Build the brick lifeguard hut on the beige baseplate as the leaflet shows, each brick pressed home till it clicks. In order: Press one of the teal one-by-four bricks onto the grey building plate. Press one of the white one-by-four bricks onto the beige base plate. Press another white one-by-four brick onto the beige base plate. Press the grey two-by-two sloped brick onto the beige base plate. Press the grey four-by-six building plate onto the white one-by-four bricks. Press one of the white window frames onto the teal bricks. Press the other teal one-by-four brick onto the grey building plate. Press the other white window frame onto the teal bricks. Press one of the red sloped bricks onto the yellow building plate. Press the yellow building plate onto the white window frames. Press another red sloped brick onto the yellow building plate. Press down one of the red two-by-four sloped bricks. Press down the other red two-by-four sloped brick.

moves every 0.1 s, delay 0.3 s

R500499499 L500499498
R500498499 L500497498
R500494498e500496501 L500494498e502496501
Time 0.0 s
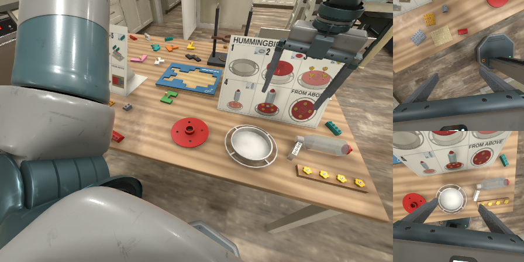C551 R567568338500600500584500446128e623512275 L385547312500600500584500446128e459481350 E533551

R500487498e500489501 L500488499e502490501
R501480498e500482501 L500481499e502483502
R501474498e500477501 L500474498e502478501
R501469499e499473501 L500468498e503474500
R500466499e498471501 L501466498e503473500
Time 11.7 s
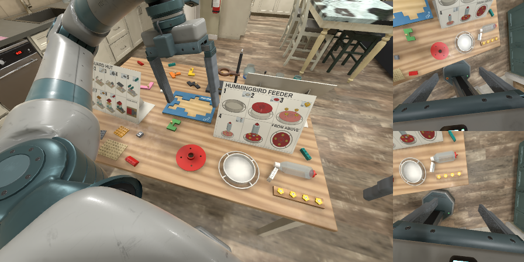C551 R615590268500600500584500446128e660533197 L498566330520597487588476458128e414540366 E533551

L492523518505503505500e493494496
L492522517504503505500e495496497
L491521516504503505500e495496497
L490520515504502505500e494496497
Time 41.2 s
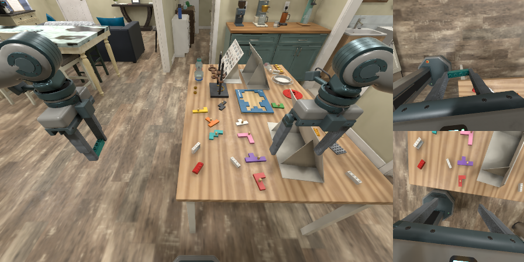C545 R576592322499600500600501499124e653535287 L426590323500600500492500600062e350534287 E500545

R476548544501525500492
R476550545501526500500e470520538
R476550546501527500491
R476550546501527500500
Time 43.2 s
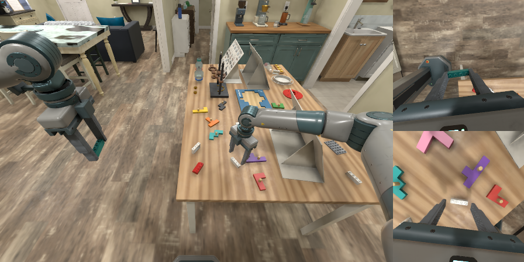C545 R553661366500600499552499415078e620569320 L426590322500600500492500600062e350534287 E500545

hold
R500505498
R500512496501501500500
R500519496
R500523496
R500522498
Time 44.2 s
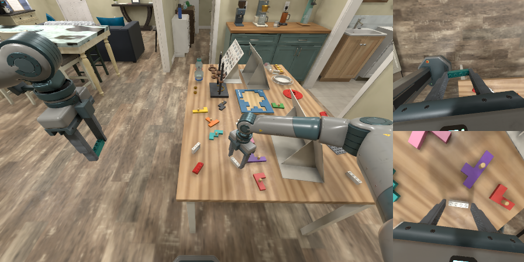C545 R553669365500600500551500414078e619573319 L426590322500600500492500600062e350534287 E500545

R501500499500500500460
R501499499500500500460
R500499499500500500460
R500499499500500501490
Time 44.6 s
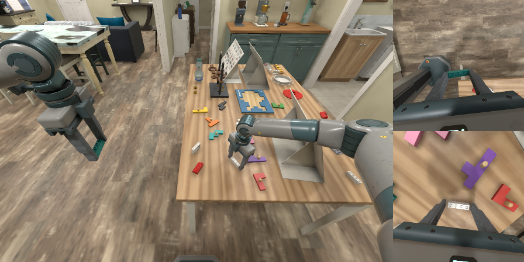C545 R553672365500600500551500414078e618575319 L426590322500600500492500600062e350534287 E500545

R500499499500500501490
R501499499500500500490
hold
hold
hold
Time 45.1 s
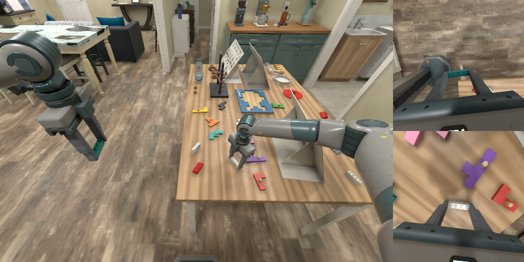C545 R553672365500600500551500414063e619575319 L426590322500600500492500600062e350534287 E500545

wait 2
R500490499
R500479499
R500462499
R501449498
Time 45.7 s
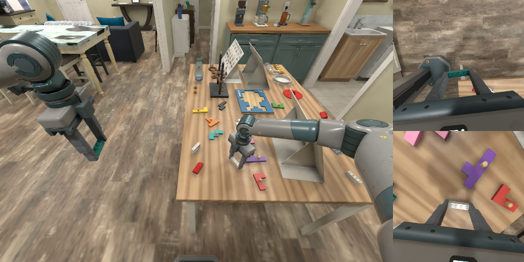C545 R553672365500600500551500414063e618575319 L426590322500600500492500600062e350534287 E500545

R502438495500502500500
R504433492500503500500e513464498
R508433485499506500500e517462494
R512435477499508500500
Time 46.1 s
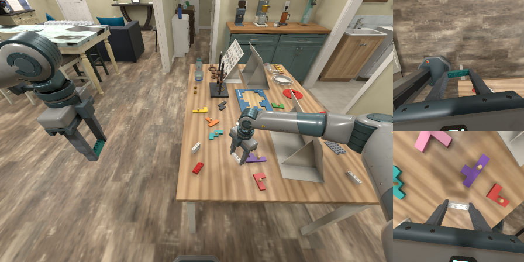C545 R553662365500600501551500414063e621570319 L426590322500600500492500600062e350534287 E500545

R516439469499512500500
R519442463499514500500
R521445459499516500500
R522447456499517500500
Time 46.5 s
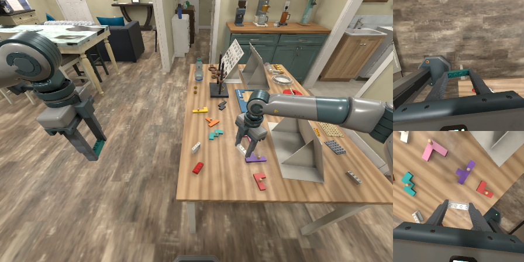C545 R555641362500600501546501411063e626558317 L426590322500600500492500600062e350534287 E500545

R522448455499518500500
R523448455499518500500
R523448456499518500500e526475469
R523448456499517500500e524473468
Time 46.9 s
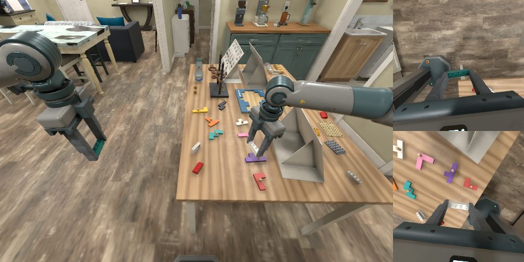C545 R562621348500600501529501404063e636549309 L426589323500600500492500600062e350534287 E500545

R522449457499517500500
R520451458499516500500
R517459464499514500500
R514468472499511500500
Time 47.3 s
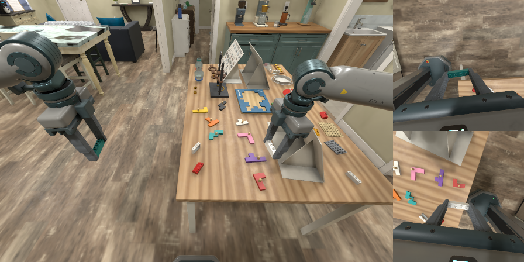C545 R569604334500600501509501400063e645541299 L426590323500600500492500600062e350534287 E500545

R509480482499507500500
hold
hold
hold
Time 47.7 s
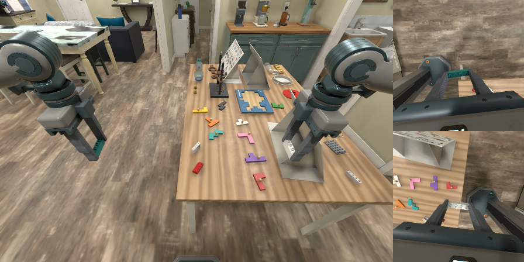C545 R574591324500600501495501400063e651535289 L426590323500600500492500600062e350534287 E500545

hold
hold
B500499501
B499497502
B497493503
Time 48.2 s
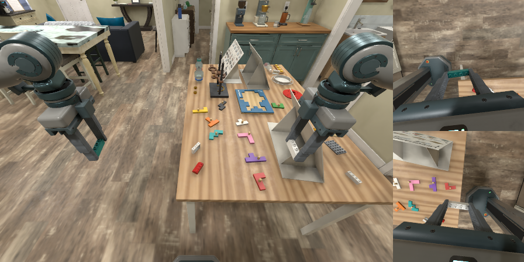C545 R575590322500600500492500400063e652534288 L426590323500600500492500600062e350534287 E500545

B495489505
B493485507
B492482509
B490479510
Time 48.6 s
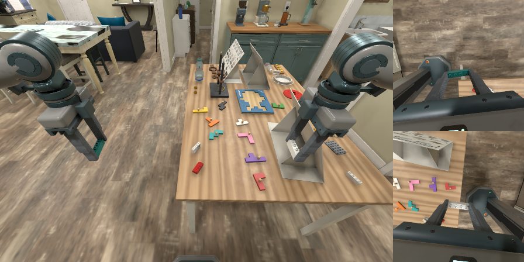C545 R575590322500600500492500400063e653534287 L427590323500600500492500600062e351534287 E500545

B489475512
B488471514
B486468515
B484465517
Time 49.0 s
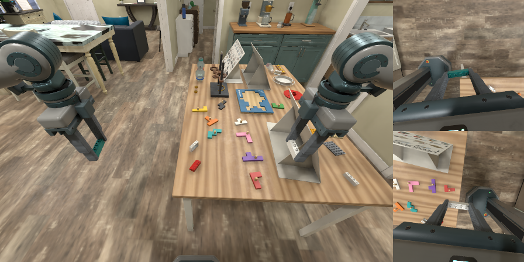C545 R575590322500600501492501400063e653534288 L426590323500600500492500600062e351534286 E500545

B483462518
B482458520
B481455521
B480453523
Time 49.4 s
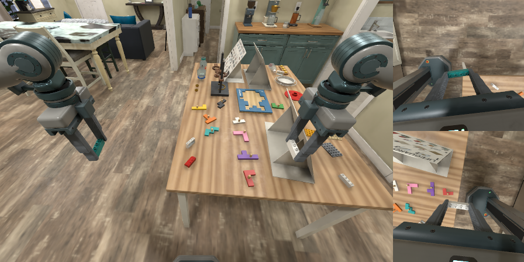C545 R575590322500600500492500400063e652534287 L426590323500600500492500600062e351534287 E500545

B479450524
B478447525
B477445526
B476443527
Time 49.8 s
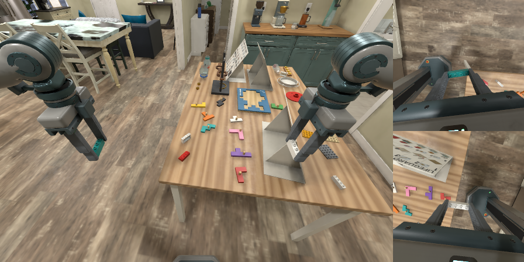C545 R575590322500600501492500400063e652534288 L426590323500600500492500600062e350534287 E500545

B475441528
B474439529
B473437530
B473436531
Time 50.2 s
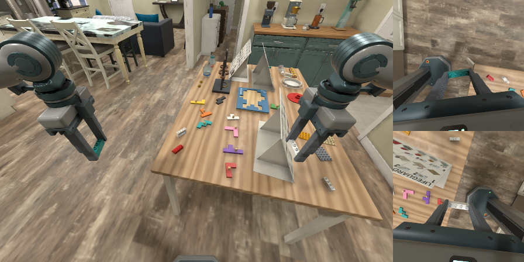C545 R575590322500600500492500400063e652534288 L426590323500600500492500600062e351534287 E500545

B473434532
B472433532
B472432532
B471431532
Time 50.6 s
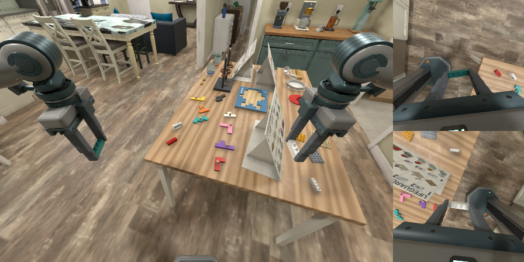C545 R575590322500600501492501400063e652534288 L426590323500600500492500600062e350534287 E500545

B471431533
B471431534
B471430533
B471430533
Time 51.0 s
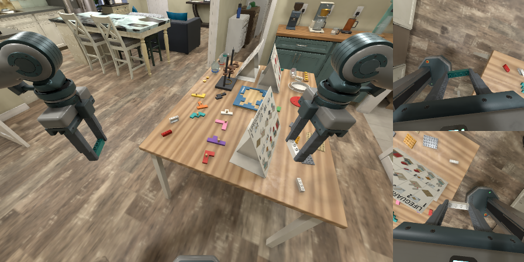C545 R575590322500600500492500400063e655534288 L426590323500600500492500600062e353534284 E500545

B471430533
B471431533
B472431533
B472432532
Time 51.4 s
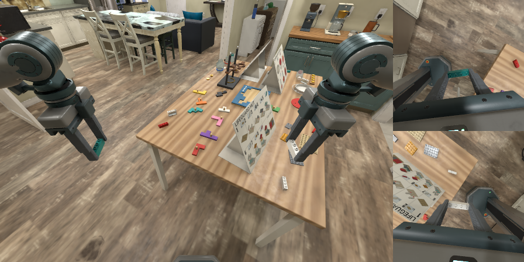C545 R575590322500600501492500400063e655534288 L426590323500600500492500600062e353534284 E500545

B472433532
B472435531
B473436531
B474438530
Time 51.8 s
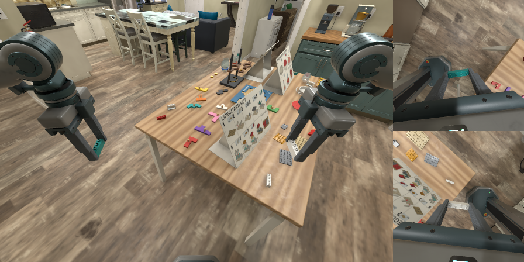C545 R575590322500600501492501400063e652534288 L426590323500600500492500600062e350534287 E500545

B475440529
B475441528
B476443527
B477446526
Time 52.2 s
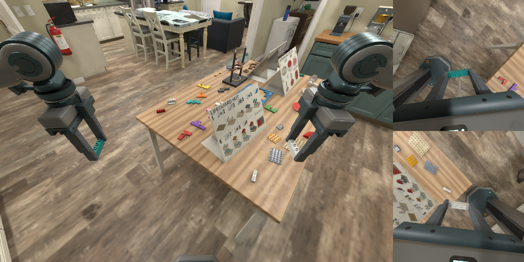C544 R575590323500600501492501400063e652534288 L426590323500600500492500600062e350534287 E500545

B478449524
B479451523
B480453522
B482456521
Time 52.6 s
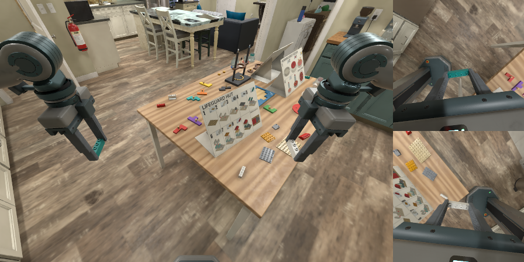C545 R575590322500600501492500400063e652534288 L426590323500600500492500600062e350534287 E500545

B483460520
B484463518
B485466516
B486469515
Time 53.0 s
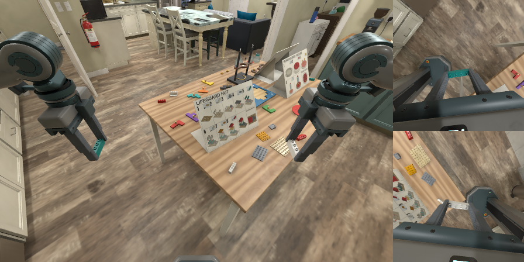C545 R575590322500600501492500400063e654534288 L426590323500600500492500600062e352534285 E500545

B488472513
B490476512
B491480510
B492483508
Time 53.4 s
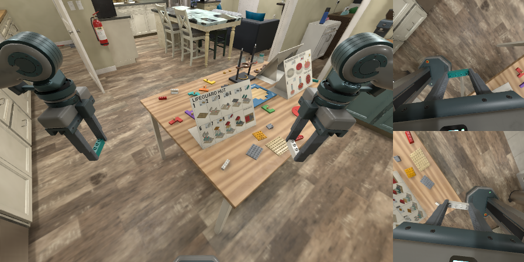C545 R575590322500600500492500400063e652534288 L426590323500600500492500600062e350534287 E500545

B494486506
B496490505
B497494503
hold
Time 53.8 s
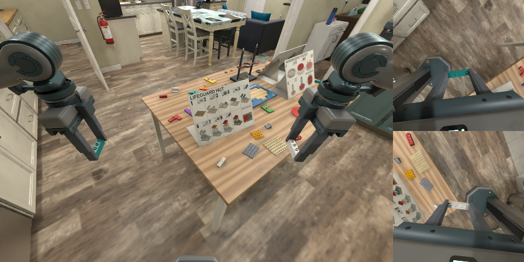C545 R575590322500600500492500400063e652534288 L426590323500600500492500600062e350534287 E500545

B500496503
B500488509
B499478516
B498470522
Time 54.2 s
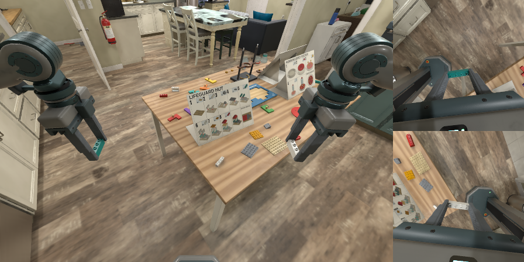C545 R575590322500600501492500400063e652534288 L426590323500600500492500600062e350534287 E500545

B497462528
B497454533
B498447538
B498442543
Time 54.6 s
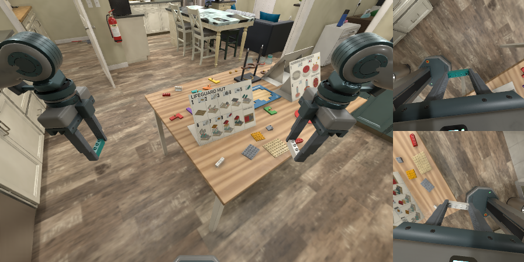C545 R576590322500600500492500400063e653534287 L427590323500600500492500600062e352534287 E500545

B498438546
B498435548
B498432550
B497430551
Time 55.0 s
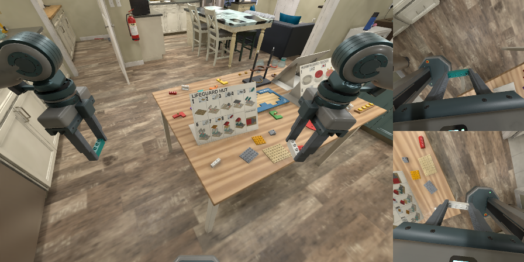C544 R575590322500600501492501400063e655534291 L427590323500600500492500600062e353534285 E500545

B497430551
B498432551
B498434549
B498438546
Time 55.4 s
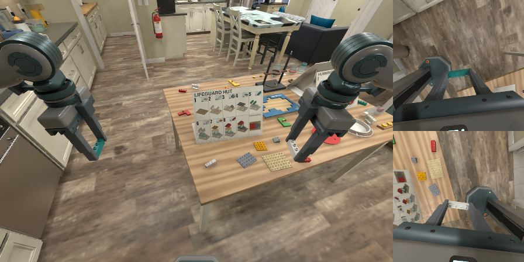C545 R575590322500600500492500400063e655534291 L426590323500600500492500600062e353534284 E500545

B498442543
B498447539
B497454534
B498462528
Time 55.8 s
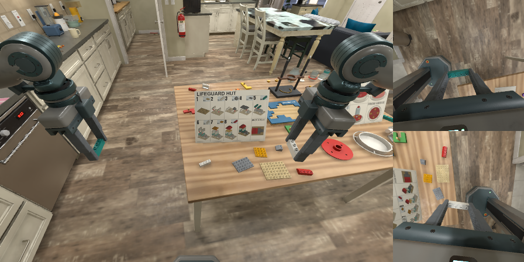C545 R575590323500600500492500400063e654534290 L426590323500600500492500600062e352534285 E500545

B498469523
B499477517
B499487510
B500495504
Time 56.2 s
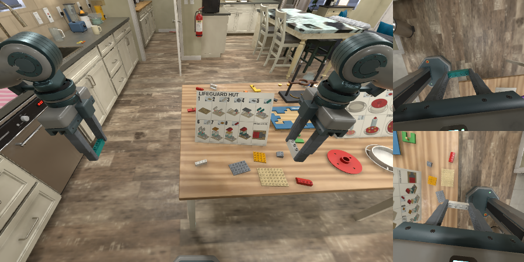C545 R575590322499600500492500400063e651534288 L426589323500600500492500600062e349534287 E500545

hold
hold
hold
hold
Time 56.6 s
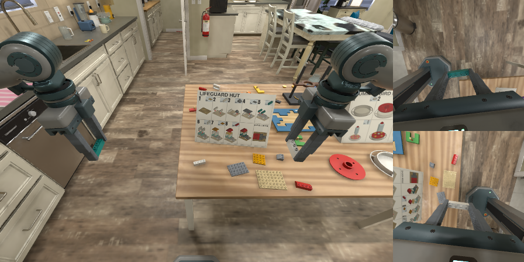C545 R575590322499600500492500400063e651534288 L426589323500600500492500600062e349534287 E500545

R501501499
R501509502
R501519505
R502534509
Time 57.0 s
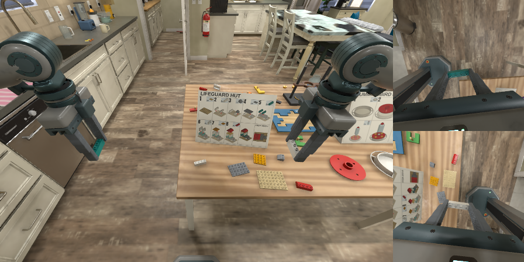C545 R575590322500600501492500400063e652534288 L426590323500600500492500600062e350534287 E500545

R503547512
R504556515
R505561516e498526505
R505563517
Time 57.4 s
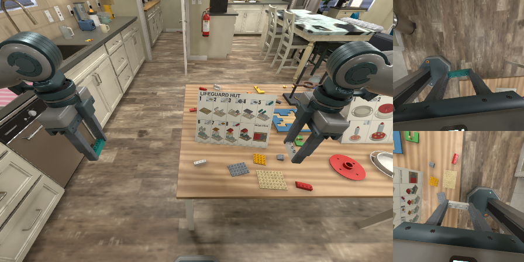C545 R575593323500600500492500400063e652537288 L426590323500600500492500600062e350534287 E500545

R505564517501499500500
R504564517
R504564517
R504565518
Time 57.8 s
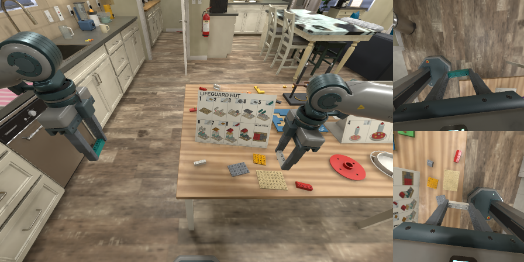C545 R577614329500600500492500400063e652546290 L426590323500600500492500600062e350534287 E500545

R505564518e491526510
R505562517
R504558516
R503548512
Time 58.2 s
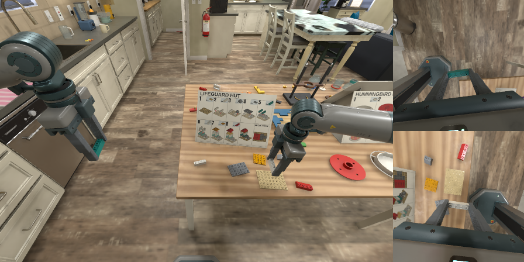C545 R578633334500600500493500400063e650555292 L426590323500600500492500600062e350534287 E500545

R502537507
R501522503
R500510501
hold
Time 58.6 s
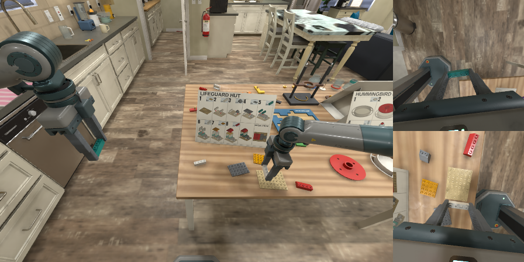C545 R579655341500600500493500400063e647563295 L426590323500600500492500600062e350534287 E500545

hold
hold
hold
hold
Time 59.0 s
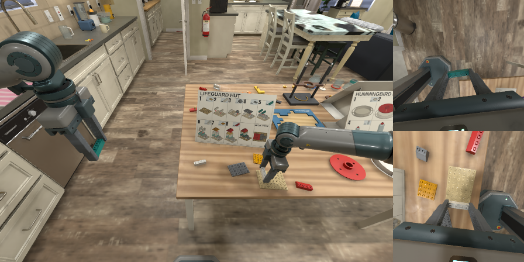C545 R580660342500600500493500400063e646566295 L426590323500600500492500600062e350534287 E500545

R500499500
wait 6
R499504499
R499510500
R498516500
R498519501
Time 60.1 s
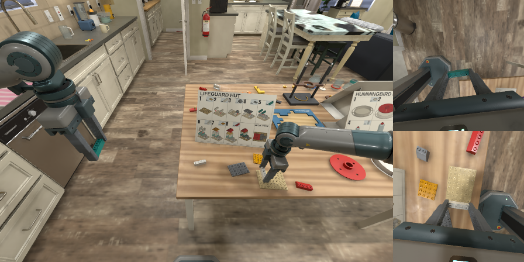C545 R580660342500600500493500400063e646566295 L426590323500600500492500600062e350534287 E500545

R498517500
R499514500
R500509499
hold
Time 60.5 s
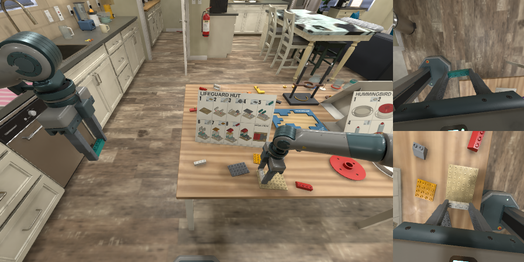C545 R579665342500600500493500400063e645568296 L426590323500600500492500600062e350534287 E500545

hold
hold
hold
hold
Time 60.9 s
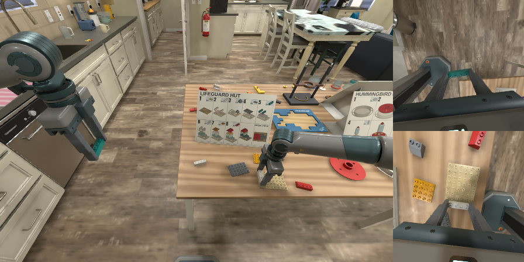C545 R579669342500600500493500400063e644570297 L426590323500600500492500600062e350534287 E500545

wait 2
R500500499
R500501499
R499502499
R499503499
R500505499
R500506499
R500508499
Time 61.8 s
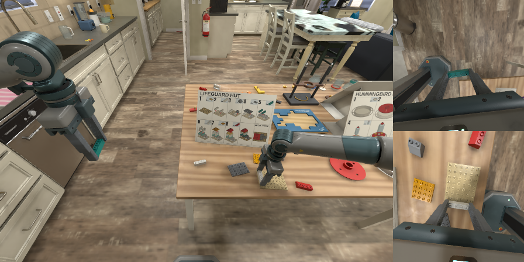C545 R579669342500600500493500400063e644571297 L426590323500600500492500600062e350534287 E500545

R500509499
hold
hold
R501503499
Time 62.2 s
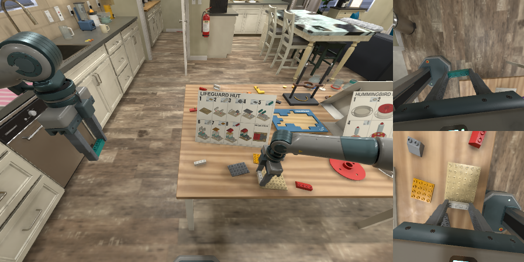C544 R579670343500600501493501400063e644571297 L426590323500600500492500600062e350534287 E500545

R501501499
hold
hold
hold
R500500499
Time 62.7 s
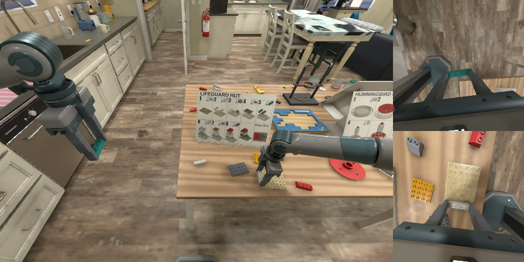C545 R579670343500600500493500400063e644572297 L426590323500600500492500600062e350534287 E500545

hold
hold
R500500499500500500515
hold
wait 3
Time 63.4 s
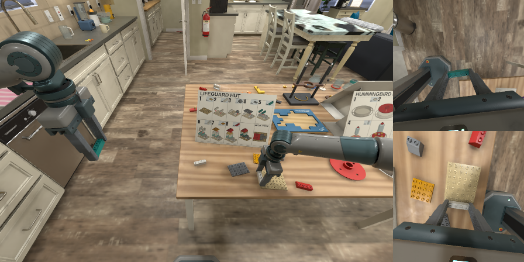C545 R579670342500600500493500400063e644571297 L426590323500600500492500600062e350534287 E500545

hold
R500491499500502500500e500494502
R500480499500504500500e502489501
R500463499500508500500e505482499
R499449499500511500500e507476498
R496439501500515500500
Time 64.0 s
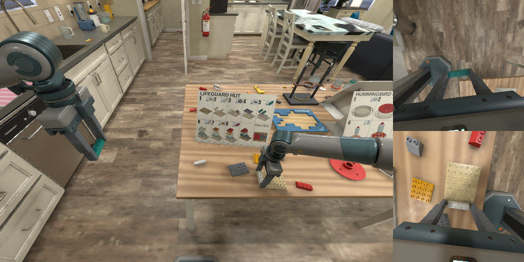C545 R579671342500600500493500400078e644571297 L426590323500600500492500600062e350534287 E500545

R489436502500518500500
R474444507499521500500
R459456511499523500500
R446472515499524500500
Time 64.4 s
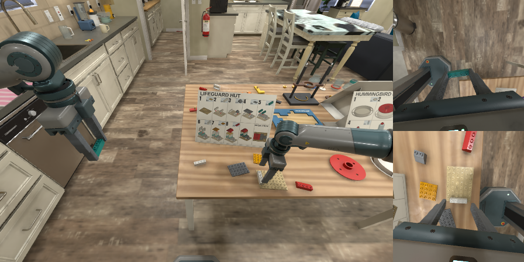C545 R578656342500600501482501402078e646564296 L426590323500600500492500600062e350534287 E500545

R438485517500523500500
R434494518500523500500e449503548
R433498519500522500500
R433499519500522500500
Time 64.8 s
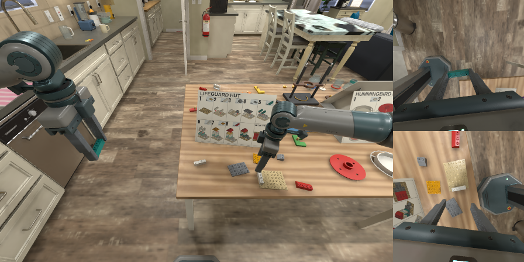C545 R568641346500600500458500409078e640560304 L426589323500600500492500600062e350534287 E500545

R433499519501522500500
R433499518501522500500
R433499519501522500500
R433500519501522501500
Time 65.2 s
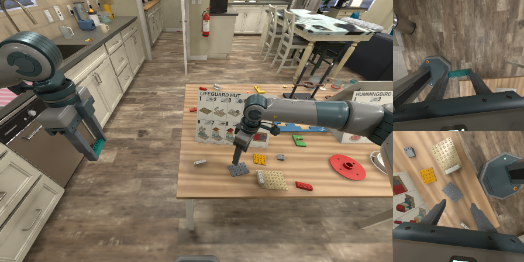C545 R546639352500600499437500423078e624561319 L426590323500600500492500600062e350534287 E500545

R435503518501522501500
R443514516501521501500e442511519
R454528512501521500500
R470542508501518500500
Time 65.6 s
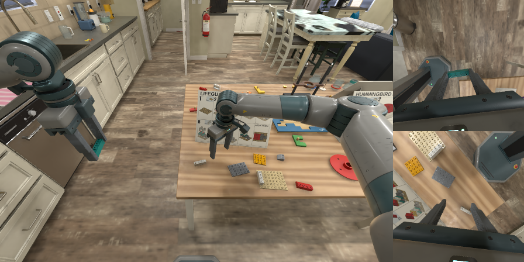C545 R525640359501600500419500441078e604563330 L426590322500600500492500600062e351534287 E500545

R485549504501515501500
R496545501501511501500
R500537499501508501500
R501523499
